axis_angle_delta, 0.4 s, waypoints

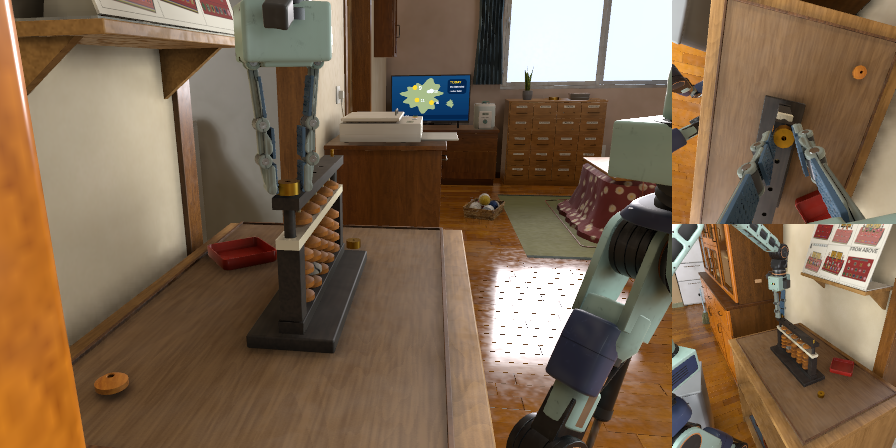R 558 -212 223, 0 0 -100, 97 -25 0, 27. Base. Camera 846 346 339, -51 -81 -27, -84 54 -2

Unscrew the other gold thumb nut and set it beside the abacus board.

position: 0.0 0.0 0.0; rotation: 0.00 0.00 1.00 55.5; gripper: 1.7
base: 0.0 0.0 0.0
